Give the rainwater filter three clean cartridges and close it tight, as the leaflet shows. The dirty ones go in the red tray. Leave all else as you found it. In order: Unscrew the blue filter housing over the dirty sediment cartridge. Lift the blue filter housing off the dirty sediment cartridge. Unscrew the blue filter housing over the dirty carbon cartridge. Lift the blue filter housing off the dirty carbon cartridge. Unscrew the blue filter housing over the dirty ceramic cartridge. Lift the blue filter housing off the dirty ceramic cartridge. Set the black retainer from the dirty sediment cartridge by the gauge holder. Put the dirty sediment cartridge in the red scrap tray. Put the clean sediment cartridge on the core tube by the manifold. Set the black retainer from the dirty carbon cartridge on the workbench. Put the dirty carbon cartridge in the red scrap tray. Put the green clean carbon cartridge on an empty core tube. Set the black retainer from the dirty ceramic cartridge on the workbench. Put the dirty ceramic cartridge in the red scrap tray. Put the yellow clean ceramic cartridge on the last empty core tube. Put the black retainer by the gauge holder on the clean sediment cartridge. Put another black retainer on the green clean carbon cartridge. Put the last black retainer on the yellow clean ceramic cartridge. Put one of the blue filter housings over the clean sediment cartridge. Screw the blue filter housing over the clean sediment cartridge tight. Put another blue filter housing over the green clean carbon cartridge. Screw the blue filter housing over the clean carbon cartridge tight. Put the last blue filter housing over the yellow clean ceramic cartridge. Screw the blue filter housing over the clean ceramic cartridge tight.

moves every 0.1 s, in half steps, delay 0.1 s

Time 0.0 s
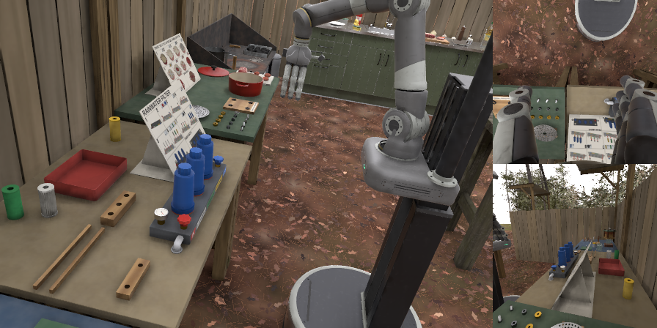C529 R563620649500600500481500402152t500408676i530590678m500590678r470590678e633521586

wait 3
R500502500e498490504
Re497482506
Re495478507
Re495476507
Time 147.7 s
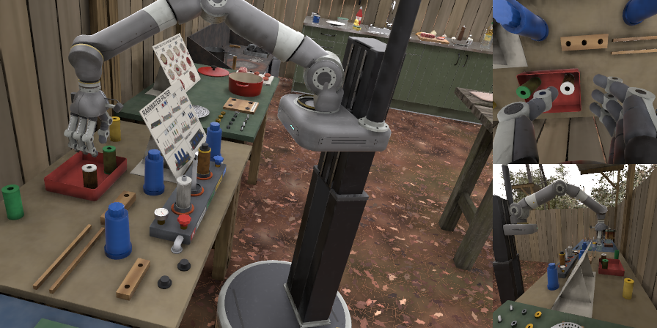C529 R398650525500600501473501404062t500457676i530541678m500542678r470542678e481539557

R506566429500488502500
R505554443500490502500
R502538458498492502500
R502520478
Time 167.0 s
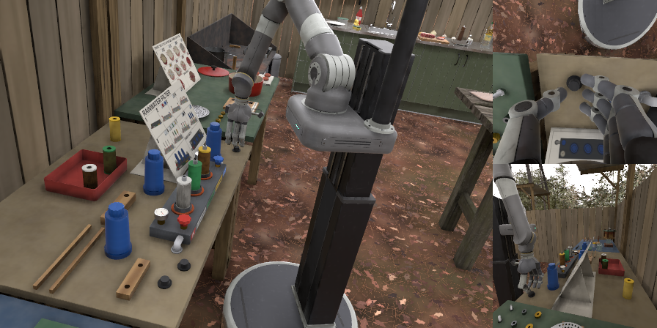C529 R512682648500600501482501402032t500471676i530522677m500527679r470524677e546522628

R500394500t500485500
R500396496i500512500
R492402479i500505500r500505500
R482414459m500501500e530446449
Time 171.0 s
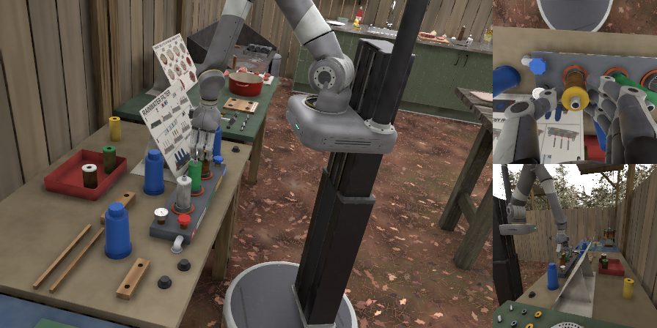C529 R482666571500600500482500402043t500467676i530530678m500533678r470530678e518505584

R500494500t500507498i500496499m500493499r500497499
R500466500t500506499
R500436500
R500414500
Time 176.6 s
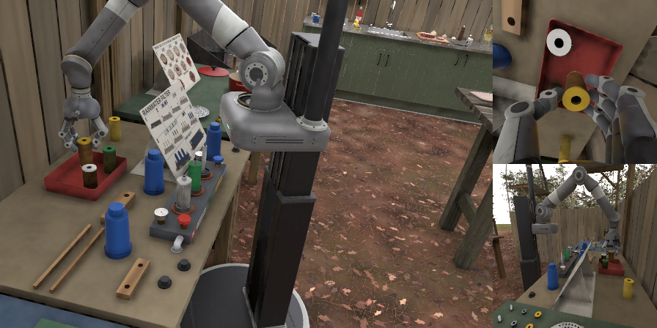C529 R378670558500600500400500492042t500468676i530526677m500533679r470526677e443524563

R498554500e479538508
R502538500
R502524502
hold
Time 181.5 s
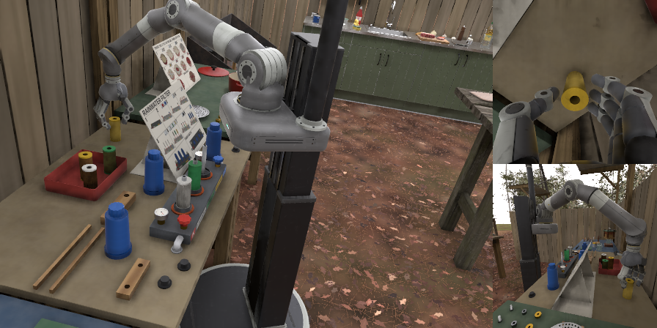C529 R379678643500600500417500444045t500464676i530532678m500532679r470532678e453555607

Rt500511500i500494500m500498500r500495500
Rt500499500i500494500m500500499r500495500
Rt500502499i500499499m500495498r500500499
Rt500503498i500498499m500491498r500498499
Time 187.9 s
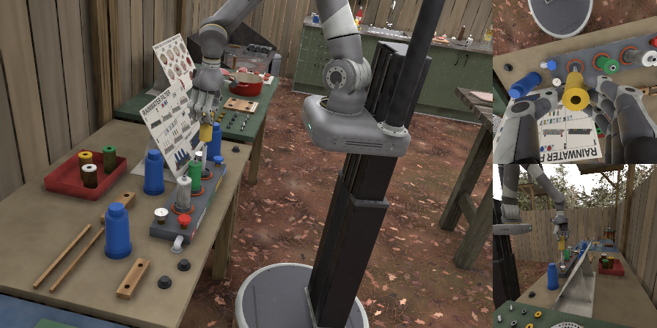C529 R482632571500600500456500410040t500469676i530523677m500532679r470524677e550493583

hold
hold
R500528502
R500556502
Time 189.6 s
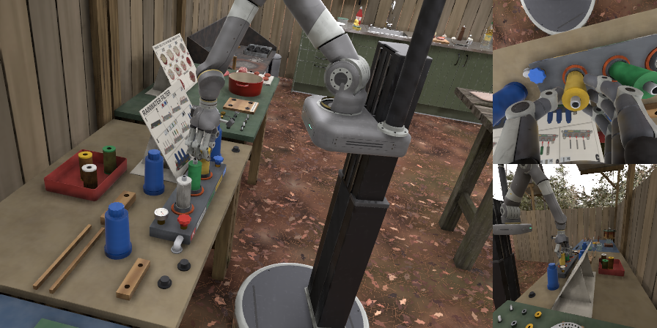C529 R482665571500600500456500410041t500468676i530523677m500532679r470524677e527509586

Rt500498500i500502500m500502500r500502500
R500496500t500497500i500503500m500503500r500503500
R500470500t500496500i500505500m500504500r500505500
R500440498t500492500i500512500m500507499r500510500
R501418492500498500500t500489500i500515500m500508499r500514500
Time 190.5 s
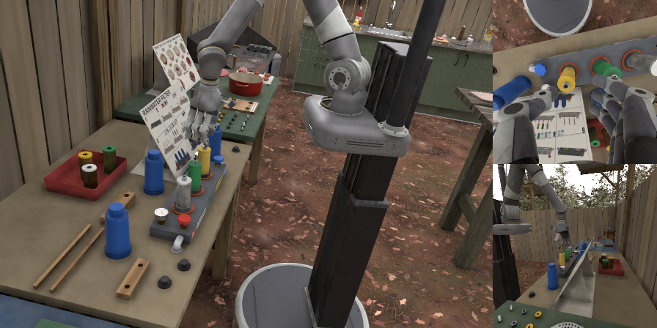C529 R481645560499600501459500409062t500456676i530540677m500542678r470541678e538498581

R491504396500494500500r500501500
R491508398500496500500
R491508400500494500500
R491508400498494500500
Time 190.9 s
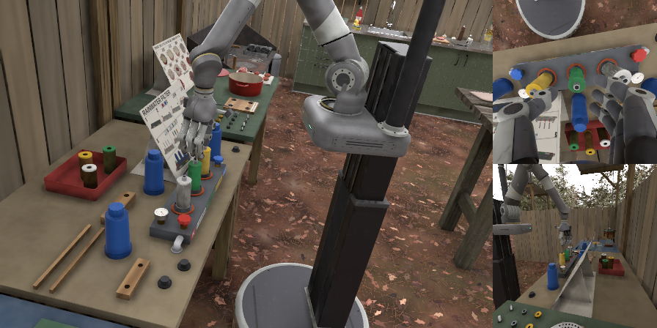C529 R479646537500600501463501407062t500456676i530542678m500542678r470541678e531500571

R491510398498494500500
R491508400
R491508400500496500500
R489508399498494500500
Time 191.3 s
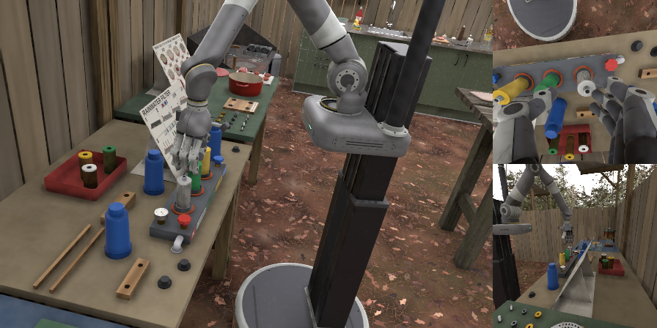C529 R477648514500600501466501406062t500456676i530542678m500542678r470541678e524505559

R491510400498494500500e468530453
R491514402500494502500e470532450
R492520404500494502500e471536444
R492530404498494500500
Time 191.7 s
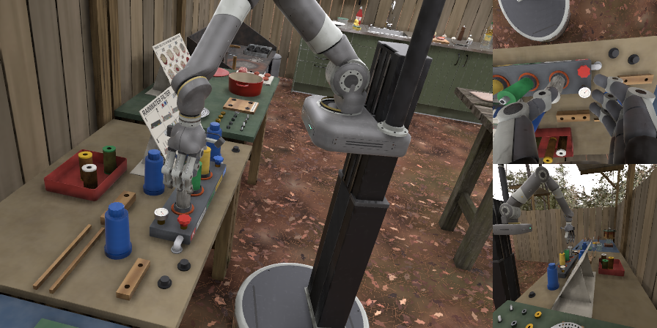C529 R475652492500600501471501404062t500456676i530542678m500542678r470541678e517512547

R492540408498494500500
R492546410498494502500
R492544410498494502500
R492544410
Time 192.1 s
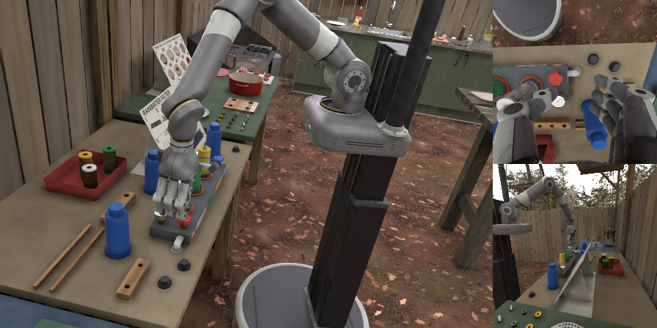C529 R473661471500600501475501403062t500456676i530542678m500542678r470541678e510525533

R490544411500496502500
R490544411498494502500
R492546412498494502500
R493554422498494502500
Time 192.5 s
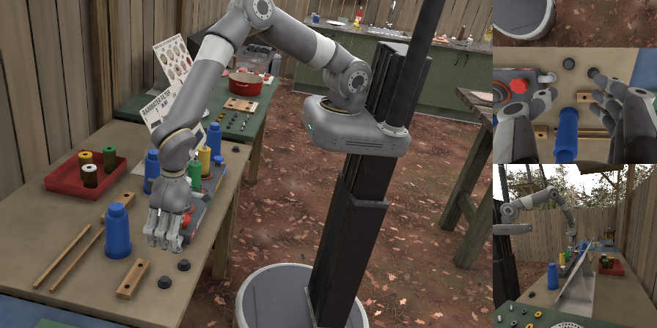C529 R471672451500600501478501402062t500456676i530542678m500542678r470541678e508539517

R494560436498494502500
R495560462
R497552488
R498530502
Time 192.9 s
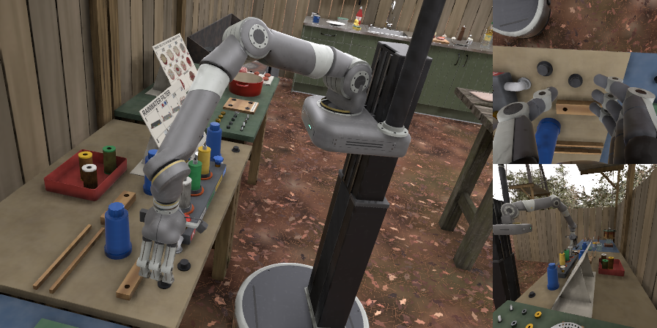C529 R470685442500600501481501402062t500456676i530542678m500542678r470541678e507553509

R500508502
hold
hold
R500518500t500504500i500495500m500496500r500496500
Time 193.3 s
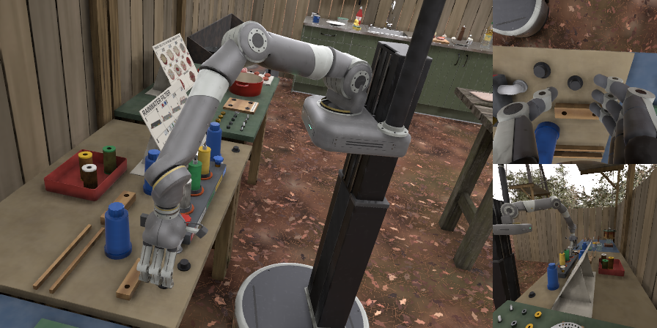C529 R470686442499600500481500402062t500456676i530542678m500542678r470541678e507553509

R502536500t500511500i500489500m500489500r500489500
R504542500t500503500i500498500m500498500r500498500e492536497
R500534498t500502500i500497500m500497500r500498500e494530499
R498518502500500500500t500502500i500499500m500499500r500499500
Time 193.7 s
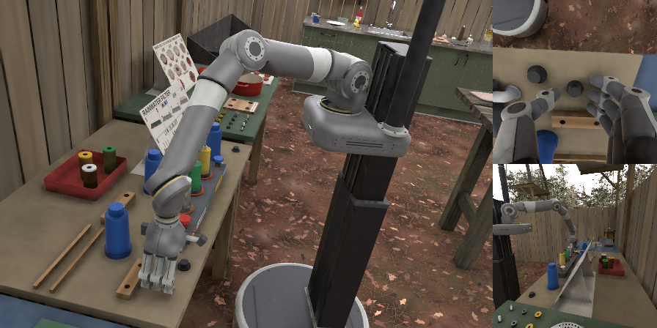C529 R470694442500600500481500402052t500461676i530537679m500537678r470536678e506560508

Rt500504499i500496499m500496499r500496499
Rt500504500m500496500r500497500
Rt500501500i500498500m500499500r500499500
R500500500t500504500i500498500m500498500r500498500
Rt500501500i500500501m500499500r500499500
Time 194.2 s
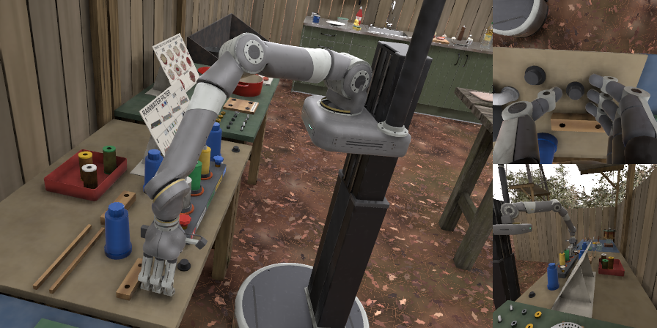C529 R471694442500600501481500402044t500465676i530533678m500533678r470533678e506560508

Rt500504499i500498499m500497499r500498499
Rt500506500i500493500m500493500r500493500
Rt500512500i500488500m500488500r500488500
Ri500489500m500489500
Rt500511500i500489500m500489500r500489500
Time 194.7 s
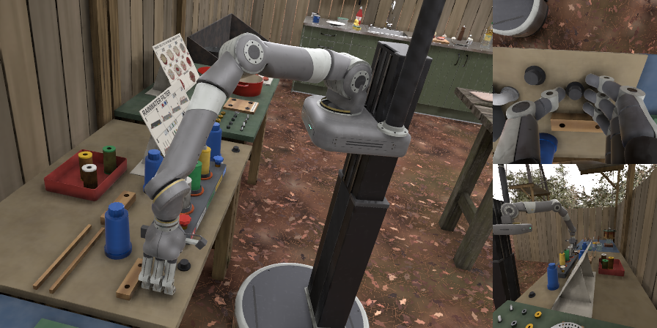C529 R471694442500600501481500402025t500474676i530523678m500523678r470523678e506561508

Rt500503500i500498500m500498500r500499500
R500494500t500503498i500499499m500498499r500500499
R500470502t500503498
R501444506t500506498i500497499m500494498r500497499
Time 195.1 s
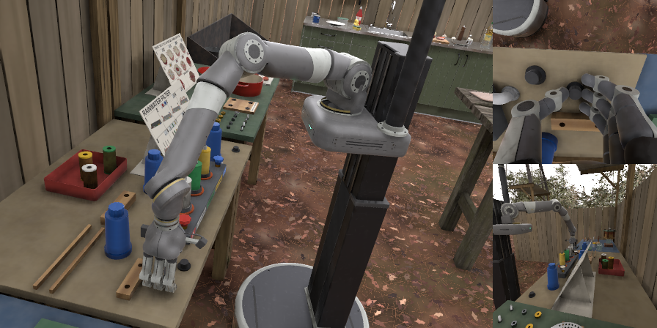C529 R471690442500600500481500402022t500477675i530519677m500522678r470521677e506558508

R501432530t500505499r500497500
R501430556
R498434572
R501440578
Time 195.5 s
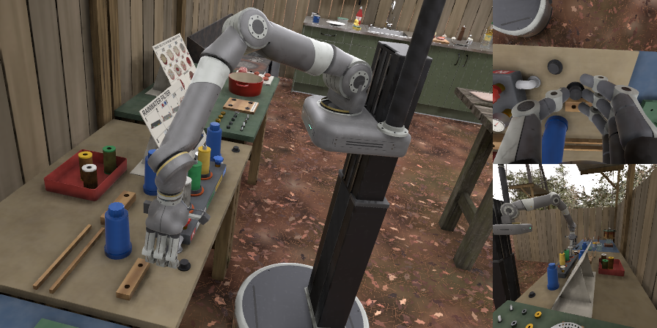C529 R471677453499600500481500402021t500478675i530517677m500523678r470518677e507542518

R501442580m500493498
R501442580
R501442580
R501442580e514446569
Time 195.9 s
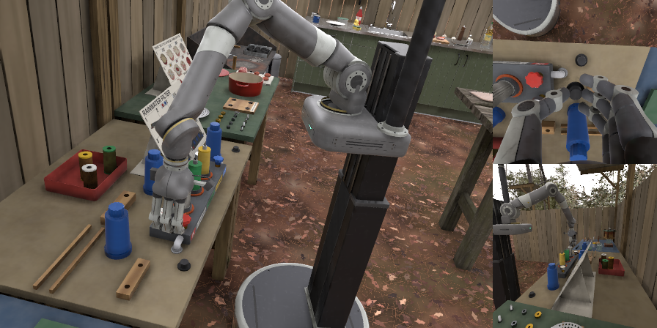C529 R471664470499600500481500402021t500478675i530517677m500522678r470518677e509526532

R501442580e518448571
R499442580e526448564
R499442580e529450562
R501442578e533452559
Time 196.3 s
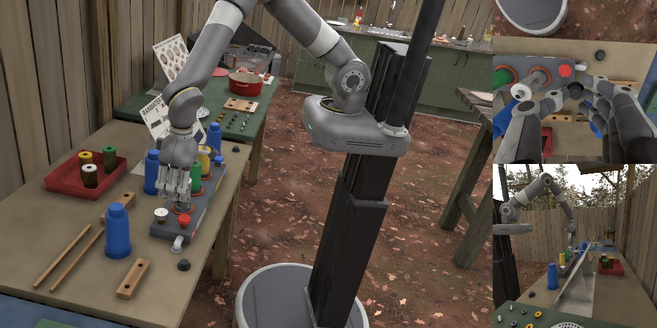C529 R471650488499600500481500402021t500478675i530517677m500522678r470518677e515514547

R499444580500500498500e537454557
R499452582
R501482584
R501518578
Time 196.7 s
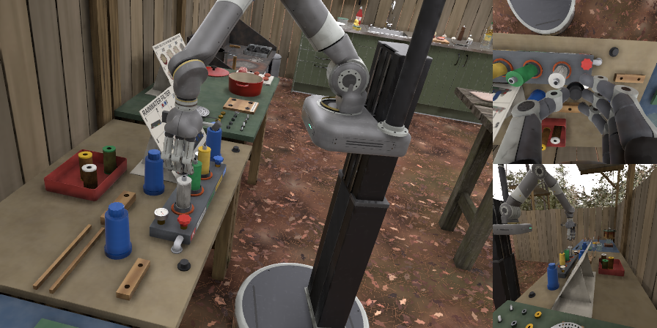C529 R471641507499600500481499402021t500478675i530517677m500522678r470518677e523505559

R499540552
R498544524502500498500
R501528508
hold
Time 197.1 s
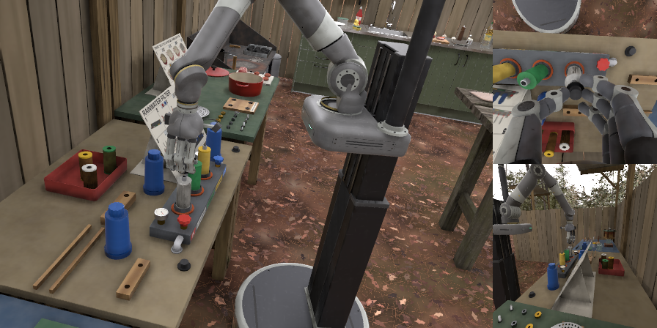C529 R471649514500600500481500402021t500478675i530517677m500522678r470518677e520508561

hold
hold
R500520502
R500538502
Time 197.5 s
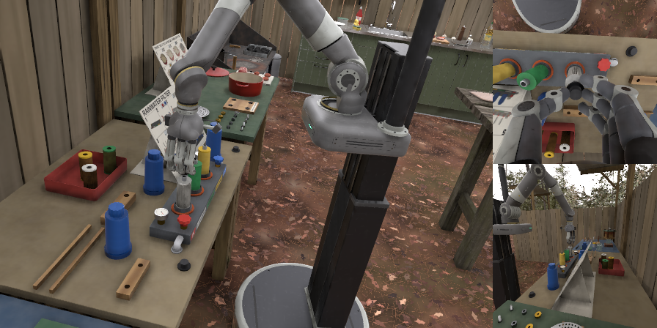C529 R471651514500600500481500402021t500478675i530517677m500522678r470518677e519509561

R500536502
R500524502
R502510502
R502502500
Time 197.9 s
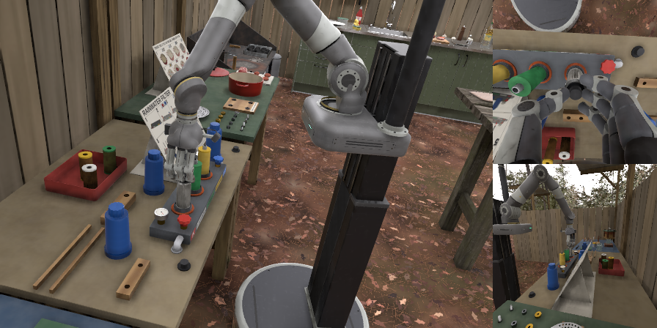C529 R471657515500600500481500402021t500478675i530517677m500522678r470518677e517512560

hold
hold
Rt500502500m500496499
Rt500501500m500500501
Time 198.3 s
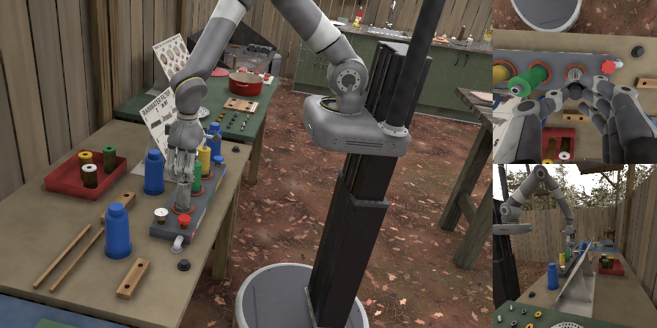C529 R471657515500600500481500402021t500478675i530517677m500522678r470518677e517512560

Rt500499500i500502500m500502500r500502500
R500496500t500497500i500503500m500503500r500503500
R500470500t500496499i500505500m500504499r500505500
R500442496t500491500i500510501m500507500r500509501
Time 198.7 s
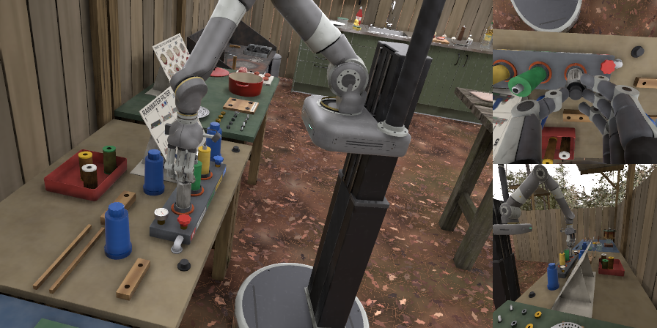C529 R471654514500600500481500402026t500476676i530519677m500525678r470520677e518511560

R504426482500506500500t500484500i500518501m500515500r500517501
R508430459500512500500t500483501i500519501m500515500r500519501
R510464433500514500500i500515500
R513504415500514500500t500492500i500508500e486514455
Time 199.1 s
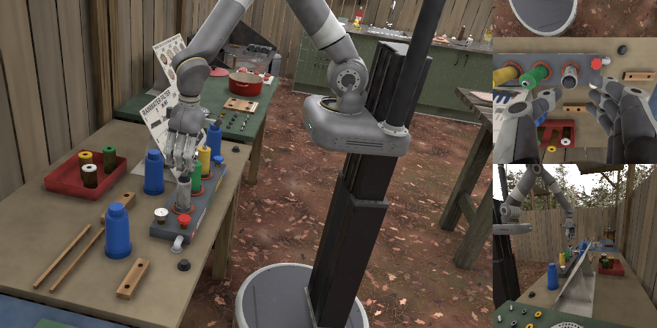C529 R473640506499600500474500403056t500460676i530538678m500540678r470538678e524504557

R514536412500514500500
R515550416500514500500
R515558422500514500500
R514562427500514500500
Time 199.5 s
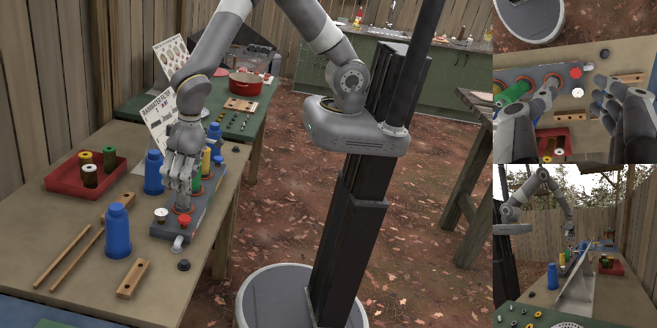C529 R476651487500600501463501407062t500456676i530541678m500542678r470541678e518512544

R512564429498514500500
R512566429498514502500
R514568429498514502500
R514568431498514502500
